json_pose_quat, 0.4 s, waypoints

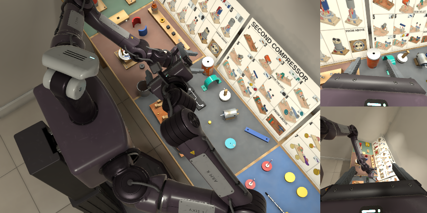R 324 36 564, 26 84 -48, 90 -3 43, 110. L 551 200 103, 80 -21 -56, -25 -97 0, 76. Base. Camera 99 -461 1516, 14 37 -92, 87 -49 -7
{"right": {"position": [0.324, 0.036, 0.564], "rotation": [0.190, -0.537, -0.670, -0.475], "gripper": 0.110}, "left": {"position": [0.551, 0.200, 0.103], "rotation": [0.059, 0.876, -0.114, 0.464], "gripper": 0.076}, "base": [0.000, 0.000, 0.000]}

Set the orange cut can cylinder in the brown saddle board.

{"right": {"rotation": [0.190, -0.537, -0.670, -0.476]}, "left": {"position": [0.597, 0.188, 0.048], "rotation": [0.060, 0.875, -0.114, 0.467]}}
